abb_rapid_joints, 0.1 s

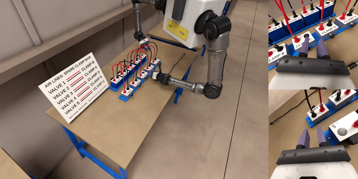R joints 17 88 -104 106 -19 42 -159, 31 -390 104, -20 83 -52, 98 14 -15, 26. L joints -8 23 -59 107 69 -26 91, 178 -88 82, 9 -95 -29, -95 1 -31, 26. Torso joints 549. Base. Camera 772 719 885, -33 -62 -71, -89 46 1
T_ROB_R: MoveAbsJ [17.1,87.8,-103.6,106.2,-19.4,42.0,-159.2], vmax, fine, tool0;
T_ROB_R: g_MoveTo 26.4;
T_ROB_L: MoveAbsJ [-8.3,22.6,-58.6,106.8,68.7,-25.8,91.5], vmax, fine, tool0;
T_ROB_L: g_MoveTo 26.4;
Set_torso [549.0];
Set_base [0.0,0.0,0.0];

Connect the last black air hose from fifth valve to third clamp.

T_ROB_R: MoveAbsJ [12.3,86.8,-106.6,111.7,-18.7,27.7,-159.1], vmax, fine, tool0;
T_ROB_L: MoveAbsJ [-9.4,22.5,-58.6,109.6,56.9,-32.8,97.0], vmax, fine, tool0;
